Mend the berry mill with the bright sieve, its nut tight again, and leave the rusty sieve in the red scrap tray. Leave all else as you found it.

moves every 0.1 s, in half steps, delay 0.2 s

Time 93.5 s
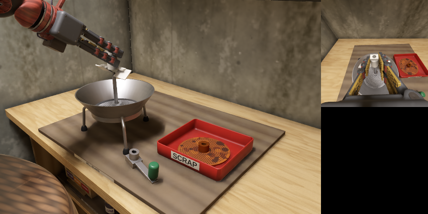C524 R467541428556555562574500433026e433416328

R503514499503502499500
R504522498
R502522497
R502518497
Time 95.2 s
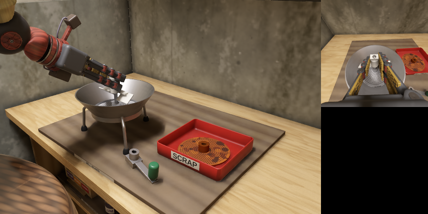C524 R467559428557554562573500432026e432426340

R502518497
hold
R499502497
hold
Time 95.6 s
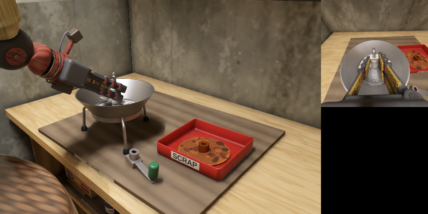C524 R467565428557554562574500432026e431431345

hold
R502496497500500500518
hold
hold
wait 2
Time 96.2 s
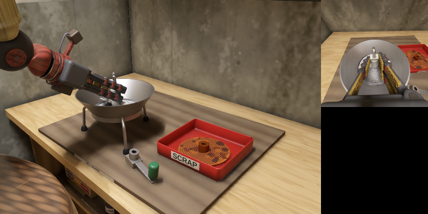C524 R467565428557554562574500432026e431432345

hold
hold
hold
hold
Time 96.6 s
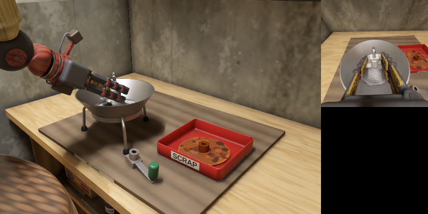C524 R467565428557554562574500432044e431432345

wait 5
R493484488
R484468477500500500496
R474452466
R473450458
R483452438499500504500
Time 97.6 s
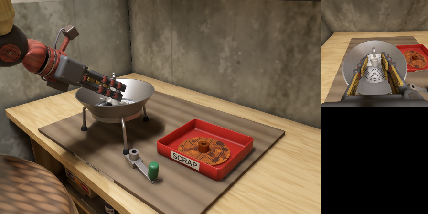C524 R465562426557554562574500432044e431429342

R497462418500500507500
R512474402501500510500
R522492395499502512500
R530514397499504512500
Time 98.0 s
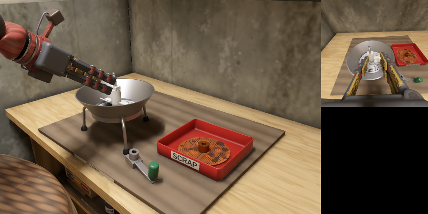C524 R462553413555556562574503433040e431421329

R534534405499508512500
R538554417501510513500
R540564428501510513500
R538568443501508513500
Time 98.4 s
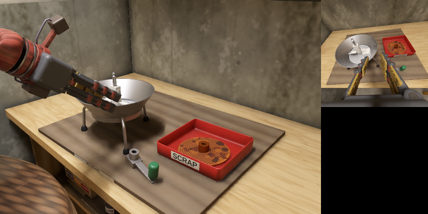C524 R468557393552560561571509431040e434418314

R534564460501506510500
R527550477500504507500
R519534489499504504500
R509514497
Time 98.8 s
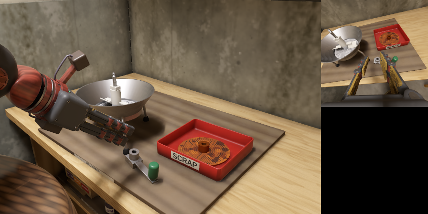C524 R475571383550564559567515428040e437426314

R502504497
hold
hold
hold
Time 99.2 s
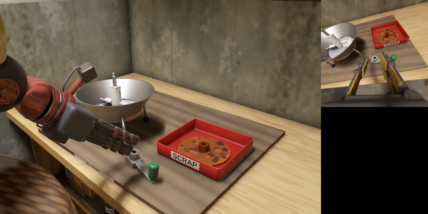C524 R477575383549564559566516427040e439430316

R507512507
R514528519501502498500
R519542525e514538565
R522542524e521536574
R519534518e522528565
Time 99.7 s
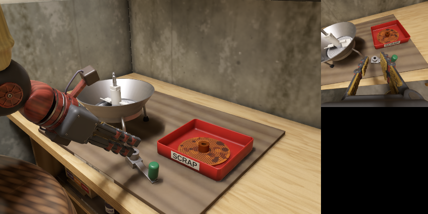C524 R478577385550564558566516426040e440432319

R514522512e516520544
R507508504
hold
hold
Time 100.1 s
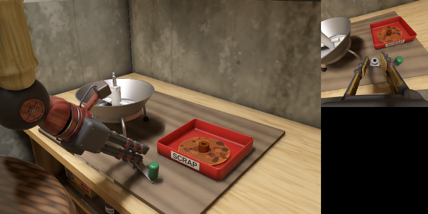C524 R482585390550564558565516426040e443438332

R502498497500500500473
hold
R501498498
hold
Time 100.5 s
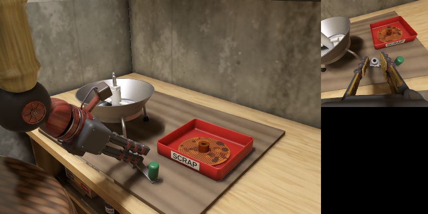C524 R482585390551564558565516426040e443439333

hold
hold
hold
hold
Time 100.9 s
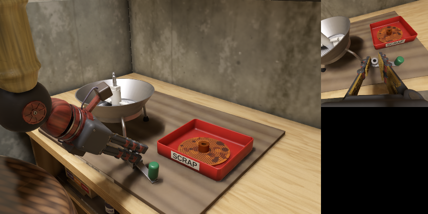C524 R482585390551564558565516426023e443439333

hold
hold
hold
hold
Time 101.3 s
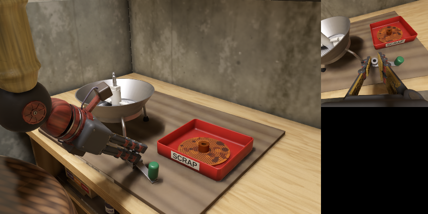C524 R482585390551564558565516426022e443439333

R501474498
R501448498
R506414502498502499500
R509394504497502498500
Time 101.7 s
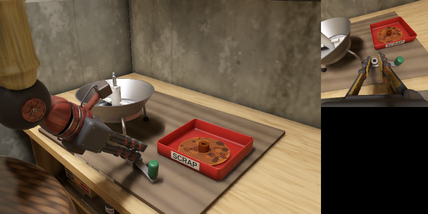C524 R482583390550564558565516426022e443438332

R508382513495502497500
R504382519493500496500
R494386534494496494500
R484392549494490494500
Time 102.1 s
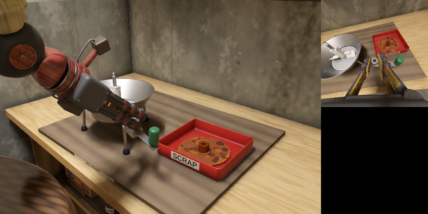C524 R483563391552565556565513425022e441422319

R470408567494486494500
R461422580494484494500
R456440591494482494500
R455454597496482495500
